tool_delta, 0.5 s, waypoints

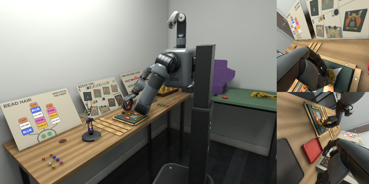R -32 460 1585, -39 90 20, -41 3 -91, 29, tips 17 15 108, 27 77 109, 6 44 74, -13 40 67. L -106 516 1313, -1 100 1, 96 1 29, 18, tips 17 -29 123, 25 -64 125, 6 -64 124, -13 -42 57. Base. Camera 1378, -1 28 96, 100 4 0

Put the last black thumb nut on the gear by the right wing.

R500500500500500500499t500500500i500500500m500499499r500500500 L499500507500500500485t501491498i500504499m500505499r500500500 B500500500
